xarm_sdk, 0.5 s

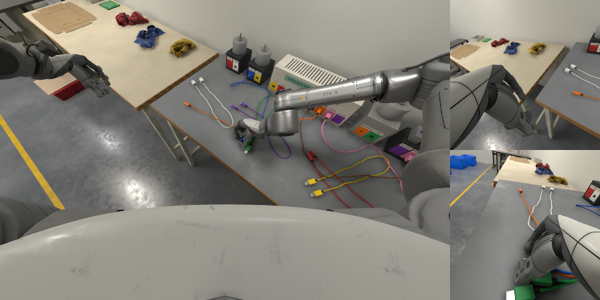R 465 -56 824, -20 35 -91, 87 49 0, 10, tips 17 32 122, 18 70 123, 7 47 81, -11 43 72. L 532 388 1048, 9 -33 -94, -97 -26 0, 13, tips 16 -30 122, 18 -71 124, 6 -47 80, -11 -43 71. Base. Head 0 62. Camera 119 1 1391, 47 0 -88, 0 -100 0
right.set_servo_cartesian([465.3, -55.6, 823.6, -179.9, -24.0, 119.0])
right.set_gripper_position(80)
right.move_thumb(16.7, 32.2, 122.0)
right.move_index(17.9, 69.6, 123.3)
right.move_middle(7.0, 46.7, 80.5)
right.move_ring(-10.8, 43.3, 71.7)
left.set_servo_cartesian([531.8, 388.5, 1048.2, -180.0, -20.2, -75.0])
left.set_gripper_position(107)
left.move_thumb(16.3, -29.8, 122.2)
left.move_index(17.9, -71.4, 123.8)
left.move_middle(6.3, -46.8, 79.6)
left.move_ring(-10.9, -43.1, 71.3)
base.move(0.0, 0.0, 0.0)
head.move(-0.1, 61.9)

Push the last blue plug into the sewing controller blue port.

right.set_servo_cartesian([471.8, -67.5, 818.8, -179.8, -24.0, 119.0])
right.set_gripper_position(98)
right.move_thumb(16.7, 30.4, 122.9)
right.move_index(18.0, 70.6, 124.3)
right.move_middle(6.9, 46.8, 80.8)
right.move_ring(-10.8, 43.3, 71.8)
left.set_servo_cartesian([531.8, 388.6, 1048.2, -180.1, -20.1, -74.9])
left.set_gripper_position(108)
left.move_thumb(16.2, -29.1, 122.0)
left.move_index(17.9, -70.9, 123.8)
left.move_middle(6.3, -47.0, 79.9)
left.move_ring(-10.9, -43.1, 71.4)
